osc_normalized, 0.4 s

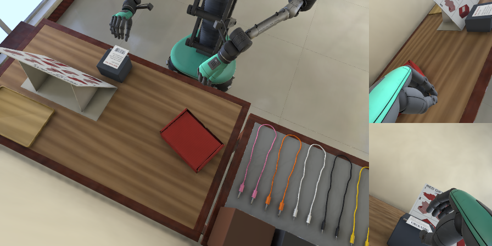R 563 -279 106, 83 26 -50, 52 0 86, 37, tips 15 21 124, 21 72 125, 4 73 125, -12 73 122, -27 76 109. L 640 159 175, -10 -6 -99, -83 55 5, 0, tips 16 -45 124, 21 -54 125, 4 -48 124, -13 -51 121, -27 -53 109. Base. Camera 1131 260 975, -32 -11 -94, -41 91 3

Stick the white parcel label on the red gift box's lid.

[0.143, 0.010, -0.119, 0.009, -0.104, 0.013, 0.23, 0.000, 0.000, 0.000, 0.000, 0.000, 0.000, 0.000, 0.000, 0.000, 0.000, 0.000, 0.000, 0.000, 0.000, 0.000, 0.000, 0.000, 0.000, 0.000, 0.000, 0.000, 1.00, 0.000, 0.000, 0.000, 0.000, 0.000, 0.000, 0.000, 0.000, 0.000, 0.000, 0.000, 0.000, 0.000, 0.000, 0.000, 0.000, 0.000, 0.000]
